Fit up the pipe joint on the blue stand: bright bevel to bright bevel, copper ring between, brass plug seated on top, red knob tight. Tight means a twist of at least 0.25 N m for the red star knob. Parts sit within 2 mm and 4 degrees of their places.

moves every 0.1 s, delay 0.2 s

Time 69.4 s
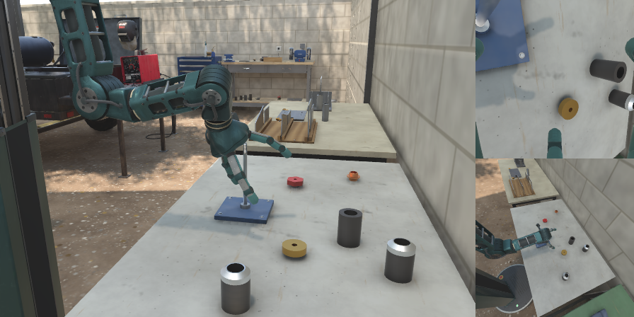C517 R512577466557581511562466429148t500416653i573542653m427542653e427532466

hold
R504501497497498500500t500506500i495497500m505497500
R509502493493495499500t500512500i490494500m510494500
R514503489489491498500i490494500m510494500
R518503486487489498500t500509500i491495500m509495500
R518502486486488499500t500506500i491495500m509495500
R518501486485488499500t500505500i491495500m509495500
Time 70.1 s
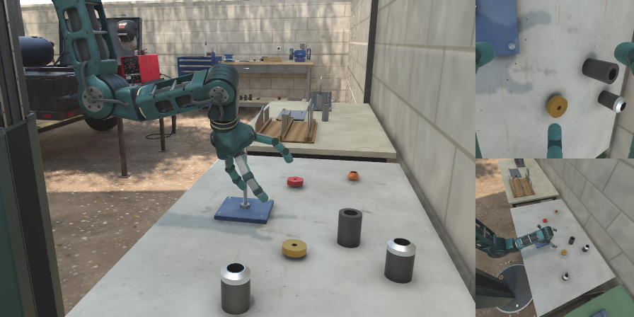C517 R516578462558581507567458439128t500427653i563536653m437536653e430531465

R517501487485487499500t500505500i491495500m509495500
R516500488485487500500t500507500i497498500m503498500
R514499488485487501500t500508500i497498500m503498500
R513498489486488502500t500503500i499500500m501500500
R513497490486488502500t500505500i487492499m513492499
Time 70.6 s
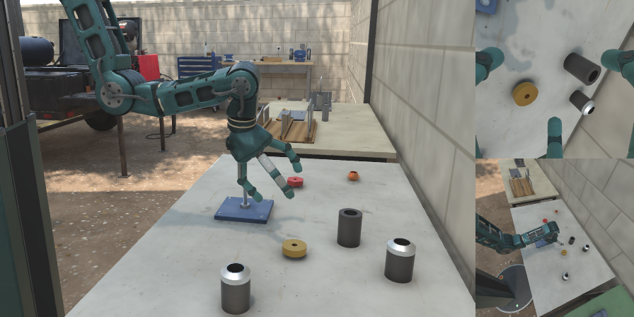C517 R525578455558581499577445469106t500437653i552530653m448530653e440529464

R512497490486487502500t500499500i499499500m501499500
R511496490486487503500t500503500i500500499m500500499
R511495491486488503500i504503500m496503500
R511494491485488504500
R511493491485487504500
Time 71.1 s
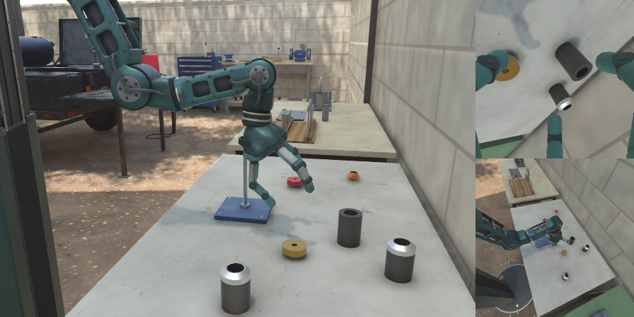C517 R531577449556583492583444501097t500441653i549528652m451528652e448526464

R510492491486487505500
R510491492486488505500
R510490492486488505500
R510489492486488505500
R510489491486488505500
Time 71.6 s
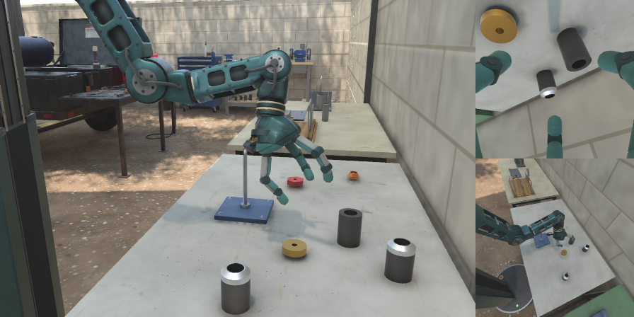C517 R536573444552584483583456534098t500442653i550529652m450529652e455523466

R510488491486488506500
R510487491486488506500
R510487491486488506500
R510487490486488506500
R510487490486488506500
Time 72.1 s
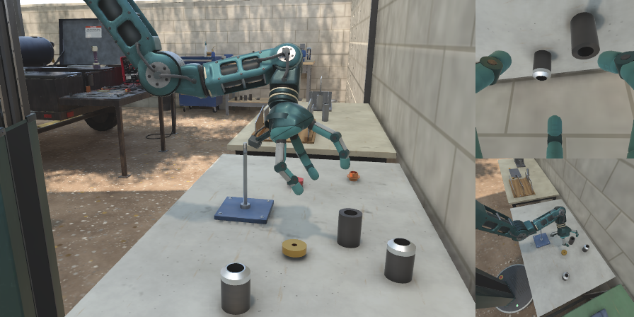C517 R541567440548584473576476560098t500442653i550529652m450529652e461519468

R510486490486488505500
R511486490486488506500
R511486490486489506500
R511486489486488506500
R511486489486488505500
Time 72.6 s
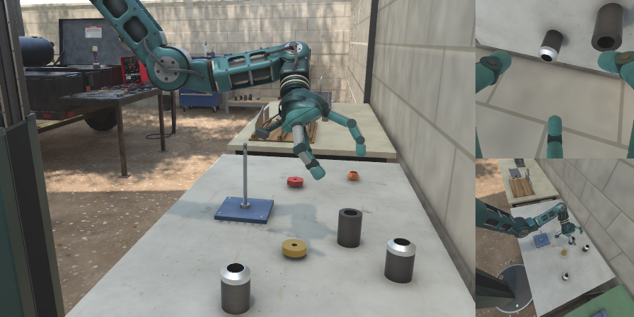C517 R547560434545581463562501578098t500442653i550529652m450529652e465517469

R511486489486488505500
R512486490486488506500
R512485490486488506500
R512485490486488506500
R512485490486489505500
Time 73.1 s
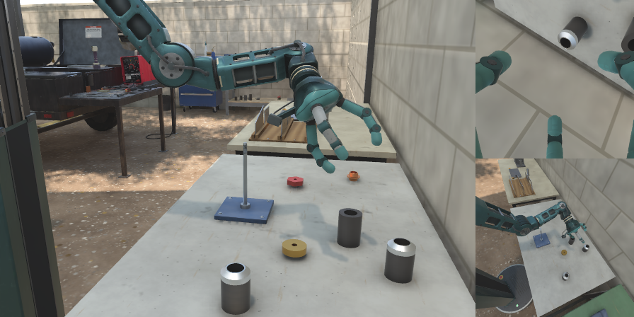C517 R552552428546575453542528586098t500442653i550529652m450529652e467515470

R512485489486489506500
R512485489486488506500
R512485490486488506500
R511486490485489506500
R510487491487490506500
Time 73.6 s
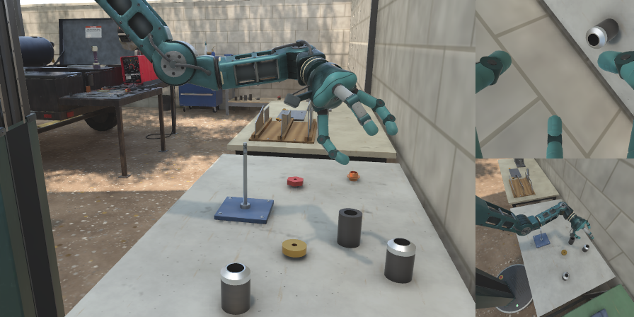C517 R559544422549568445520553583098t500442653i550529652m450529652e468514469

R508489493489492505500
R505493496493495503500
hold
R501499500
R500500500
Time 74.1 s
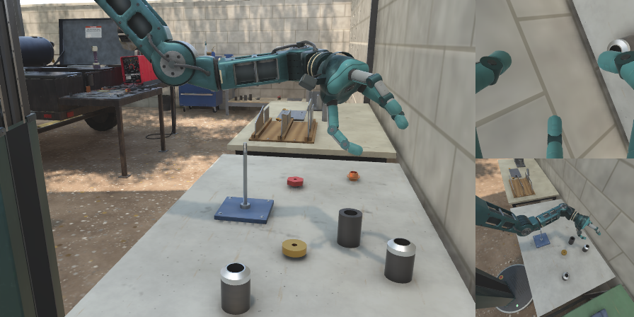C517 R563538419551562440503568573098t500442653i550529652m450529652e468514468

hold
R500502500
R500505500e499506500
R500511500e499512500
R500517500e499519500
R500522500e500522500
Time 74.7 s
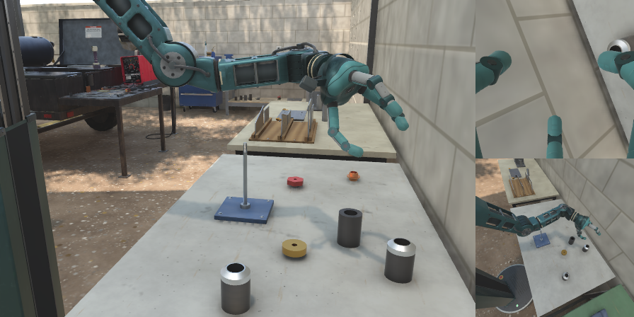C517 R563540419551562440504568573098t500442653i550529652m450529652e468514468

R500526500e500524500
R500529500e500523500
R500526500e500522500
R500522500e500522500
R500521501e500522500
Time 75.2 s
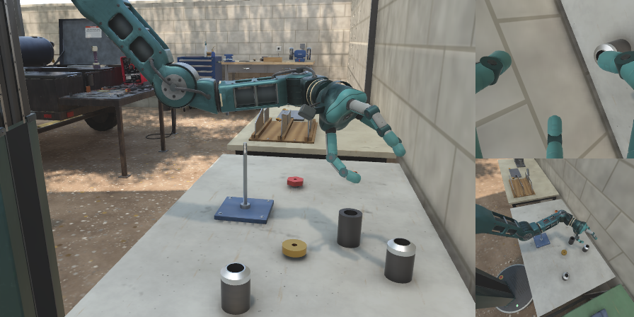C517 R563553419551562440504568573098t500442653i550529652m450529652e468525468

R500522501e500522500
R500522500e500522500
R500522500e500522500
R500522500e500522500
R500521500e500522500
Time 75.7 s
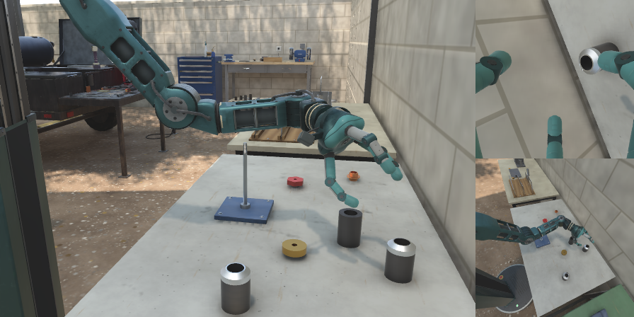C517 R563564419551562440504568573098t500442653i550529652m450529652e468537468

R500522500e500522500
R500522500e500522500
R500522500e500522500
R500521500e499522500
R500521500e499522500
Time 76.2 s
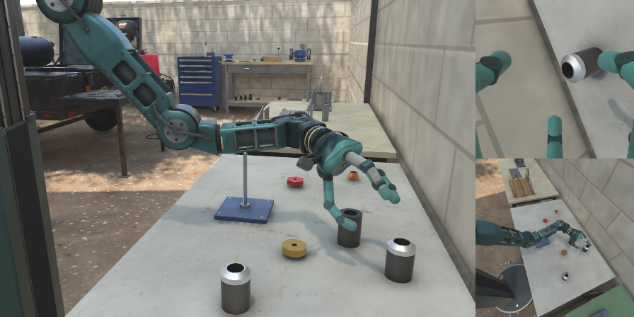C517 R563576419551562440504568573098t500442653i550529652m450529652e468548468

R500521500e500522500
R500520500e499522500
R500516500e499522500
R500510500e499516500
R500505500
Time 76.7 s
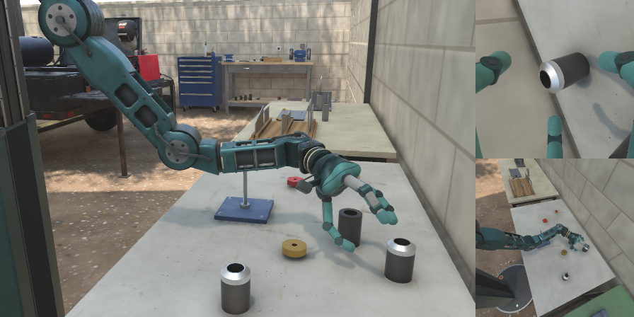C517 R563587419551562440504568573098t500442653i550529652m450529652e468560468

hold
hold
hold
hold
R504504494
R509507489
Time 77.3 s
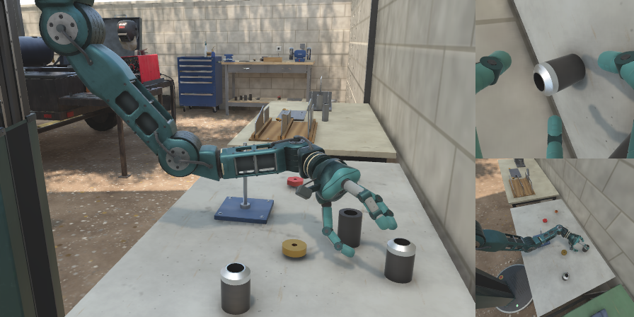C517 R563588419551562440504568573098t500442653i550529652m450529652e468564468

R512508485
R512508485t500502500i498499500m502499500
R511508486500499500500t500508500i493496500m507496500
R509508488t500512500i490494500m510494500
R505506492i490494500m510494500
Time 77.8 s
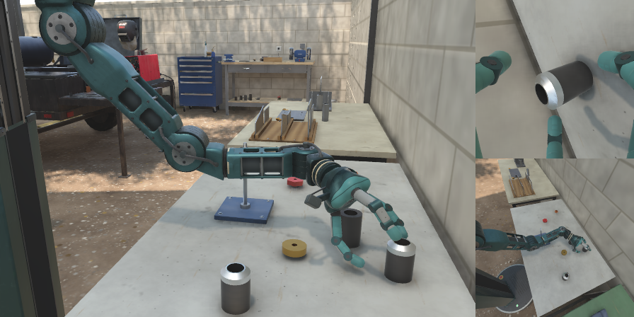C517 R567591414551562440504568573098t500442653i550529652m450529652e473560465

R503504497t500511500i490494500m499500500
R500504499t500512500i490494500m499501500
R499504500t500512500i490494500
R499504500t500513500i489494500
R500504500t500513500i489494500
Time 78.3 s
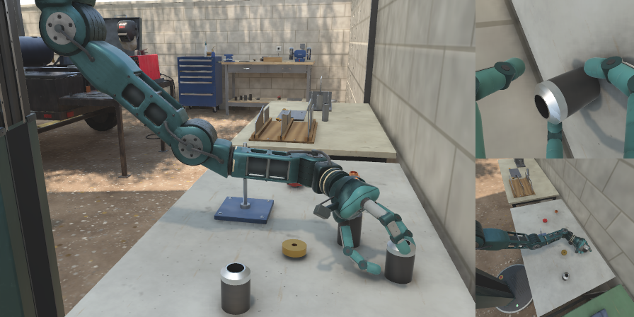C517 R570595410551562440503568573072t500459653i536521653m456525653e477556463

R501503500t500513500i489494500
R500503500t500513500i489494500
R500503500t500506500i491495500
R500504500t500505500i495497500
Rt500504498i497498498m504498499
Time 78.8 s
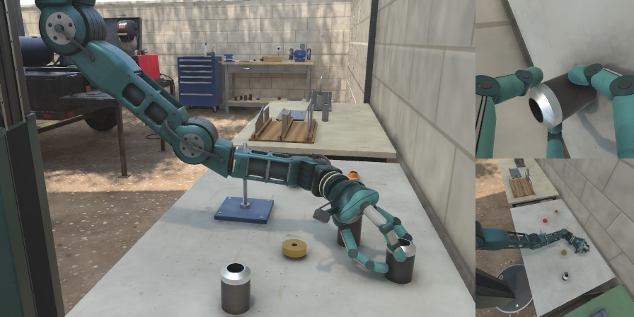C517 R570596410551562440503568573048t500479653i521512653m455526653e478555463

R500501501t500508496i493496496m509495499
Rt500509496i491495495m512493499
Rt500509495i490494494m514492498
Rt500510495i489494494m517490497
Rt500509496
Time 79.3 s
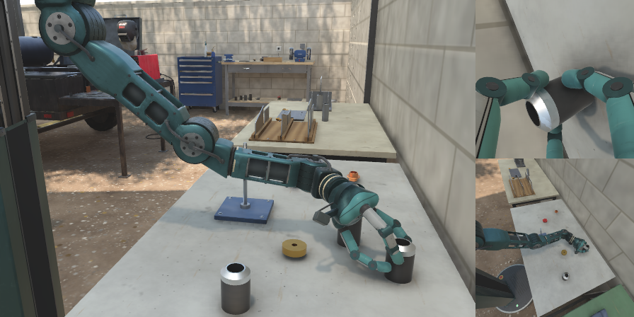C517 R570597410551562440503568573039t500484652i515509651m456525652e478555463

hold
R500495501t500507497i491495496
R499484502i491496496
R498474503t500508496i490495495m519489496
R497467504t500508496i489495494m522487495
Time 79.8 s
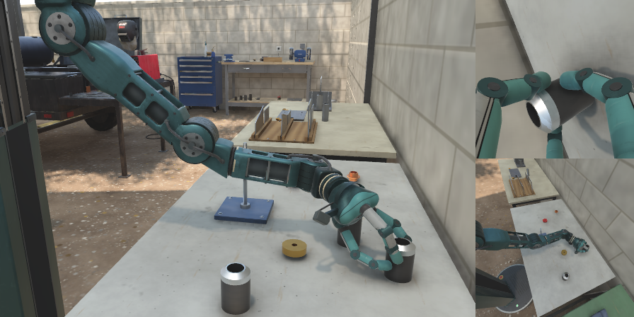C517 R570597410551562440503568573036t500486651i513508650m456525652e478555463

R495473505t500508496i488494493m525485494
R497484503t500509495i487494492
Ri487495493m524486495
Ri487495493
Rt499508496i487495493
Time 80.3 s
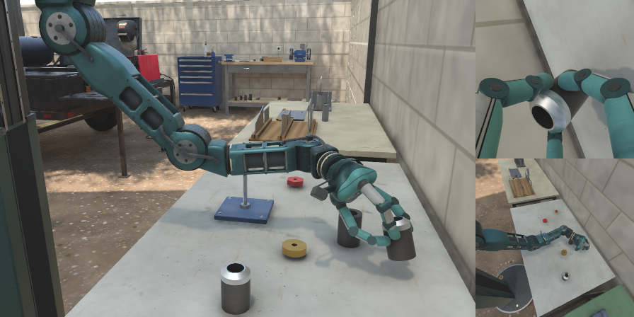C517 R569586412551562440503568573034t500489650i512507650m456526652e474559464

Rt499507496i487496493m524486494
Rt499507496i487497493
R499496501t499507497i487497494
Rt499507497i487497494
Rt499507497i487498494
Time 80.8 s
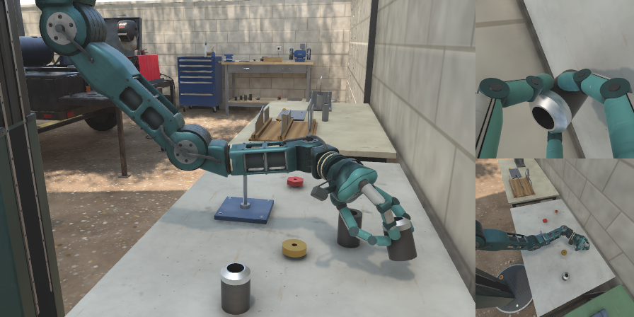C517 R569586411551562440503568573033t500489650i511507650m455526653e474559464

Rt499507496i487498494
Rt499507496i487499494
R497496502t499507496i487499494
R490488510502501500500t499506497i487499494
R482479520503502502500t499506497i487499494
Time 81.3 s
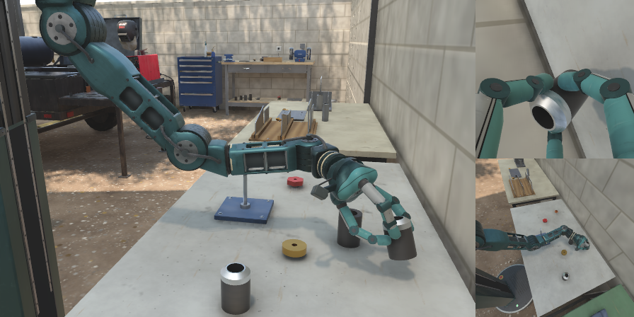C517 R569586412551562440503568573033t500489650i511507650m455526653e474559464

R475473529505501503500t499506497i487500494
R469472534506500504500t499506497i487500495
R467471536506498504500t499506497i487500495
R467471537505497504500t499506497i487501494m525486493
R467472536505496504500t499506497i487501494
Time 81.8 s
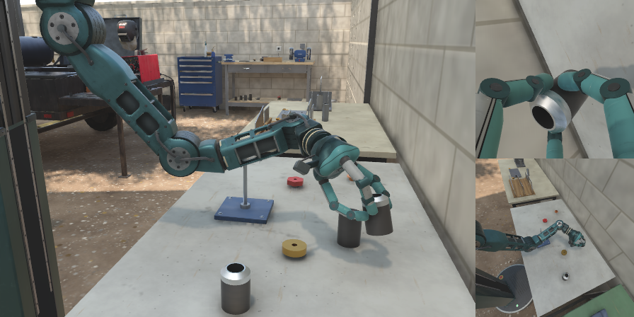C517 R559577422547568444501564577034t500489650i511507650m455526653e468564469

R465473536504495504500t499506497i487501494m524486493
R464475536503495503500t498505497i487501495
R464476536502495502500t498505497i487502495
R465477536501496502500t498505497i487502495
R465477537501496502500t498505497i487502495
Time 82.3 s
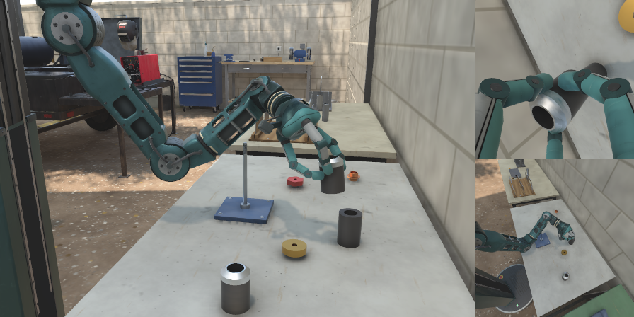C517 R542564441546575452490558581034t500489650i511507650m456526652e460569475

R465476537501495502500t498505498i487502495
R465475536502494502500t498505498i487502495
R464476536502494503500t498505498i487502495
R464478536503493503500t498505497i487502495
R463483537503492503500t498506497i487502495
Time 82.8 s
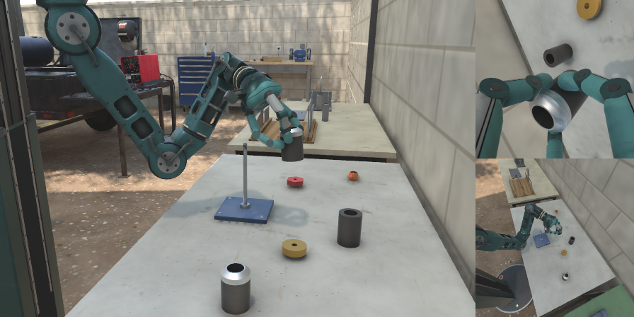C517 R524553460548577458481555581034t500488650i512507650m456526652e456570484

R462489537503492504500t498506497i487502495
R466496532502492504500t498505497i487502495
R473501525501493503500t498505497i487502495
R484502514500496502500t498505497i487502495
R494500505t498505497i487502495
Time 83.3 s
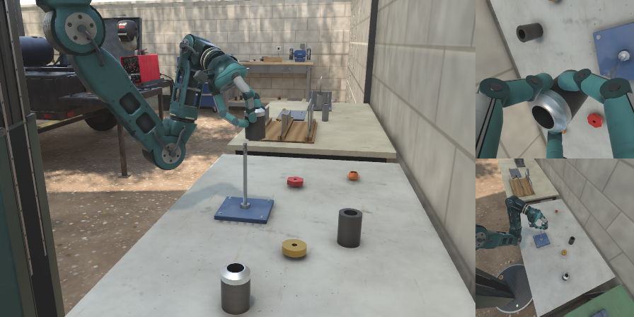C517 R506546479548582468467550580034t500489650i512507650m456526652e452569496

Rt498505498i487502495
R500498500t498505498i487502495
R499500501t498505498i487502495
R499509501501500501500t498506497i487502495
R500521501t498506497i487502495
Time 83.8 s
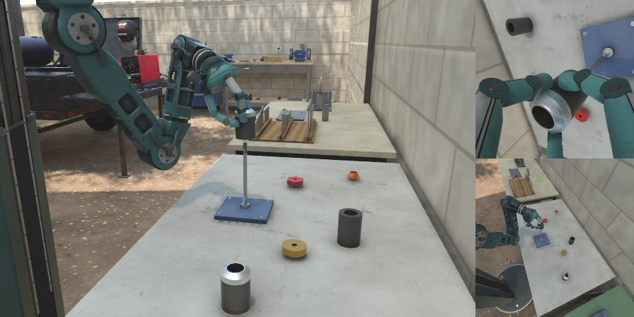C517 R502547482547583470463550578034t500488650i512507650m456526652e450570498

R500532500501500501500t498506497i487502495
R500539500t498505497i487502495
R499542499t498505497i487502495
R499543500t498505497i487502495
R499543500t498505497i487502495
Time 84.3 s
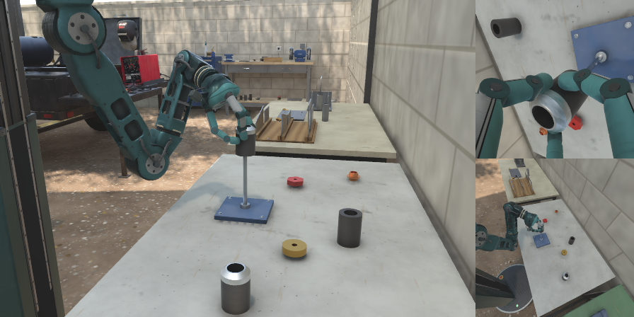C517 R502560483546584470462549579034t500489650i512507650m456526652e441575490

R499543500t498505497i487502495
R499539500t498505498i487502495
R499533500t498505498i487502495
R499523500t498505498i487502495
R499515500t498506497i487502495
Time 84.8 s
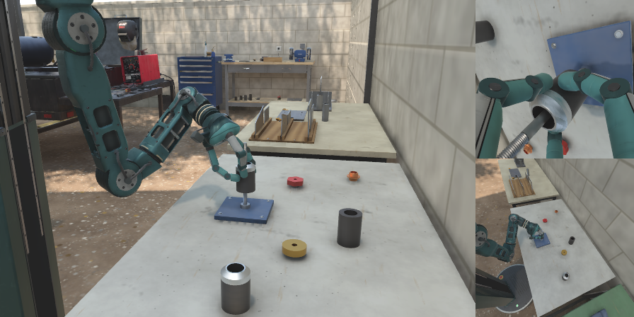C517 R502581482546584470462549579034t500489650i512507650m456526652e427581479

R499510500t498506497i487502495
R499509500t498506497i487502495
R499505501t498506497i487502495
Rt498505497i487502495
Rt498505497i487502495
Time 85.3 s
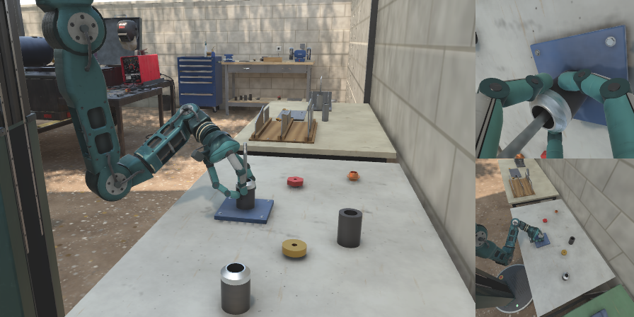C517 R502593482546584470462549579034t500489650i512507650m456526652e423582475

R500499500t498505497i487502495
R500501500t499504498i490501496m518490496
R500500500t500501499i497501499m506496499
R500499500t500499500i501500500m499500500
Rt500499500i501501500
Rt500498500i502501500m499501500
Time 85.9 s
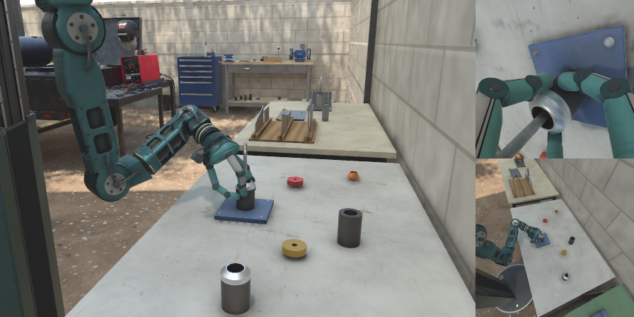C517 R502593482546584471462549579035t500488650i512507650m455526652e423582475

Rt500497500i502501500m499501500
Rt500492500i507504500m496503500
Rt500479501i521512501m491505500
R499499501t500473502i523513502m487507500
R493492504t500473502i523513502m485509500
R487485508t500477501i519511501m484509500
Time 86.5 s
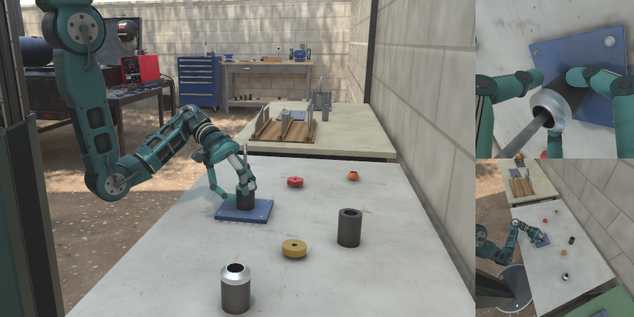C517 R502593482546584471462548579060t500473651i524514651m448530652e423582475

R483480510t500482500i515509500m487508500
R483478510t500505500i496498500m505497500
R485472507t500512500i490494500m511494500
R489465504t500512500i490494500m510494500
R494456502t500510500i490494500m508495500
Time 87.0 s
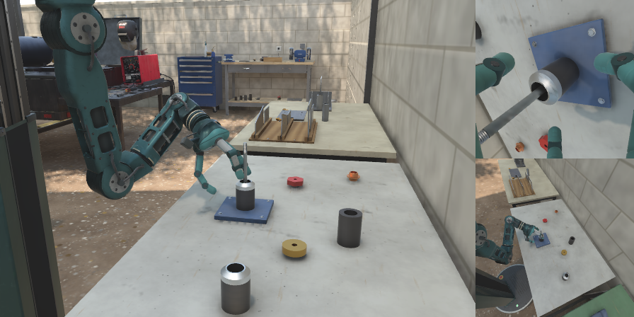C517 R495584487546584471462549579101t500450653i544525652m435538653e424581478

R498451501t500511500i490494500m510494500
R502455501t500512500i490494500m510494500
R503464500t500512500i489494500m510494500
R502479499t500506500i495497500m510494500
Rt500505500i495497500m510494500
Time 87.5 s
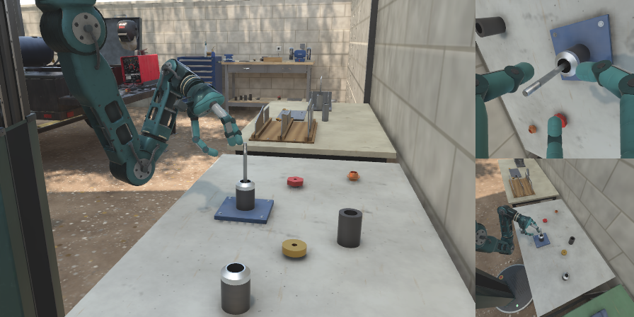C517 R493562488546584471462548579064t500468653i528516653m450529653e434578490

R500499500m510494500
Rm510494500
Rm511494500
Rm511494500
Rm511494500 B500500501
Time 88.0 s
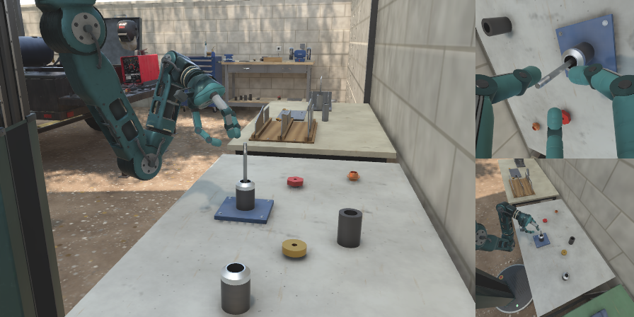C517 R494558488546584471462548579044t500475653i522513653m464521653e438575494

Rt500501499i498499499m502499499 B500500506
Rt500506498i493496497m505497498 B500500516
Rt500499500i501500500m504498500 B500500529
B500500541
R499500501 B500500551
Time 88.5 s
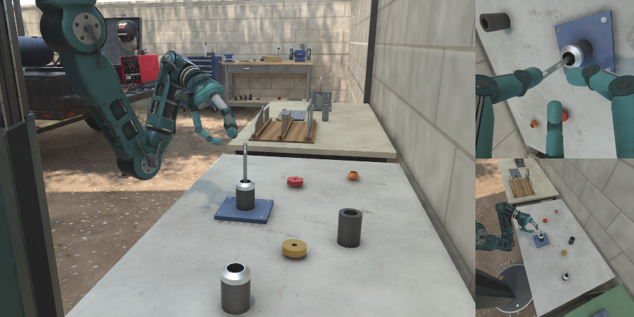C517 R493558490547584472460548578032t500478652i518511651m474515652e437575495

B500500559
R500500501500499500500 B500500567
B500500574
B500500578
B500500581
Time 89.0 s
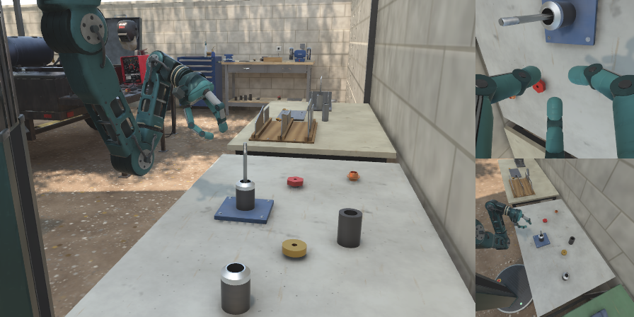C517 R486558510552584482444548568034t500474652i522513652m478513653e431575502

B500500583
B500500583
B500500581
B500500578
B500500573
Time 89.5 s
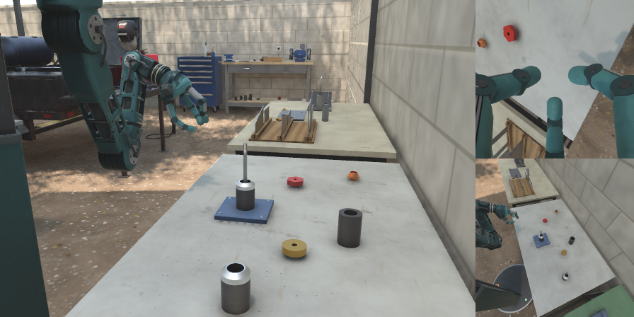C517 R470558534555584498427548549034t500474652i522513652m478513653e420575511

B500500567
B500500558
B500500548
B500500538
B500500527
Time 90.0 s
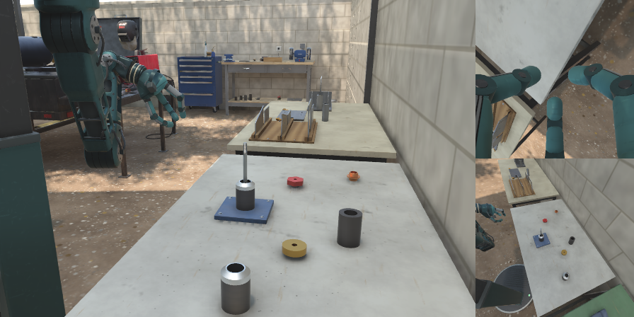C517 R453558549554584510418548531034t500474652i522513652m478513653e408575515

R501500499 B500500516
B502500506
B512500500
B527500499
B543500499
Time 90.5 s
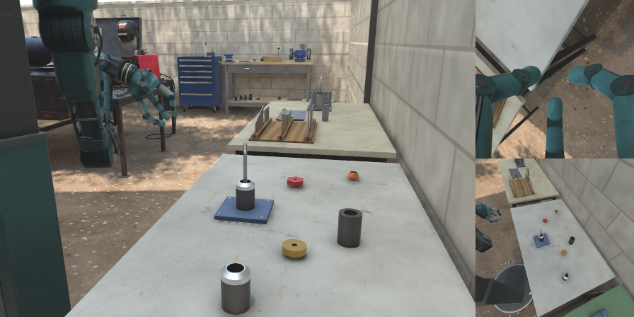C517 R446558554553584515416549524034t500474652i522513652m478513653e404576516

R504503505499501501500 B554500499
R503502504 B560500499
B559500500
B552500500
B541500500
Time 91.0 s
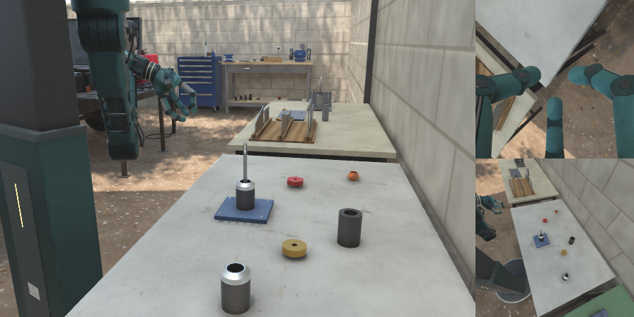C517 R461558574552584514416548524034t500474652i522513652m478513653e417575534

B527500500
B512500500
hold
hold
hold
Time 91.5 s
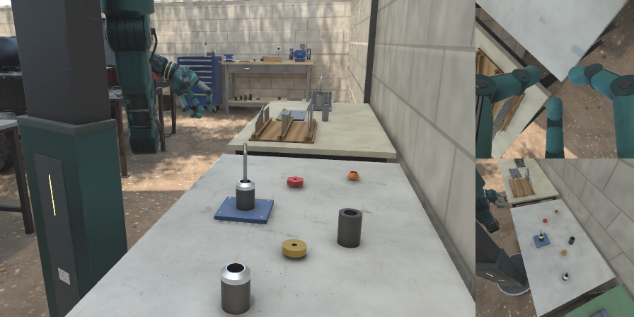C517 R470559587552584514416548524034t500474652i522513652m478513653e428575550

hold
hold
hold
hold
R502500499
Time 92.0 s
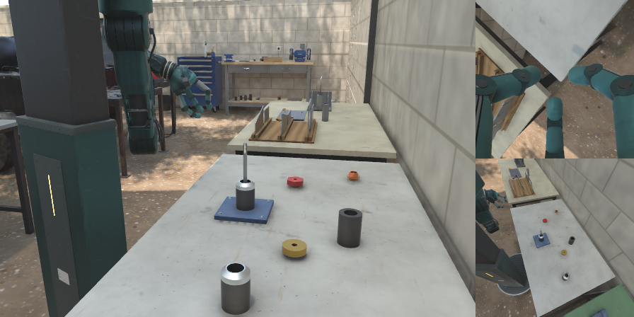C517 R470558587552584514416548524034t500474652i522513652m478513653e428575549

R516503497498501501500
R531506494496502503500
R544509489495502504500
R550510485495502504500
R552510483495502504500
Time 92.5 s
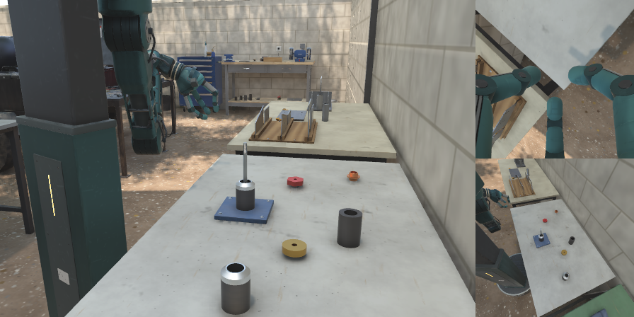C517 R478560585550586510415547524034t500474652i522513652m478513653e431575549

R552509483495502504500
R552509483496502504500
R552509481497501504500
R552509480498500503500
R552508480498500503500
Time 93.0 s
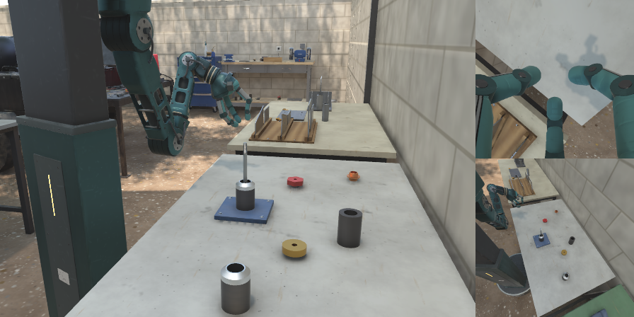C517 R504565576543590501412541524034t500474652i522513652m478513653e445575547

R551509480
R551509480499500502500
R551510480499500502500
R551510480499499503500
R551510480499499503500
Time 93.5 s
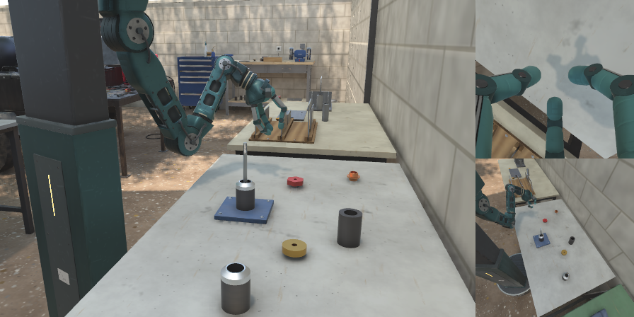C517 R528570566538593499410537523034t500474652i522513652m478513653e459573542

R551509479500499504500
R551508479500498504500
R551508478500497505500
R551509477500497505500
R550510475500497505500
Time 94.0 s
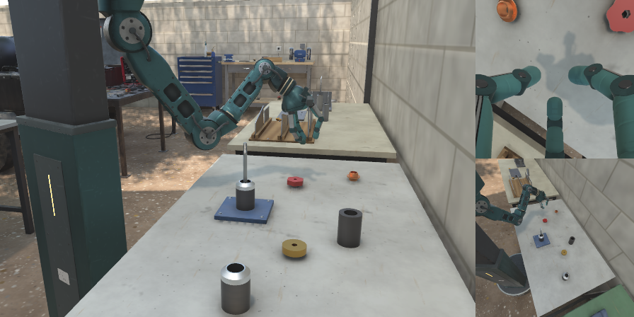C517 R556575554529596498406529520034t500474652i522513652m478513653e474567537

R548514476501497505500
R546517478501497505500
R539519481501497504500
R530517485501498503500
R516511491501499501500
